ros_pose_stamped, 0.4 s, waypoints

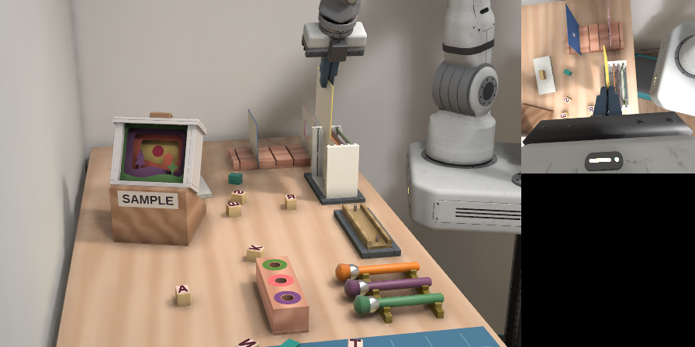R 345 198 1035, 15 -41 -90, -95 -31 -1, 1. Camera 249 1658 1364, 15 -93 -34, -99 -15 -1
pose: {position: {x: 0.3450, y: 0.1985, z: 1.0355}, orientation: {x: 0.788, y: -0.574, z: 0.185, w: 0.127}}
gripper: {position: 0.0014}

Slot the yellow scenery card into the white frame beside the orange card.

pose: {position: {x: 0.3419, y: 0.2015, z: 1.0311}, orientation: {x: 0.788, y: -0.574, z: 0.182, w: 0.128}}
gripper: {position: 0.0045}
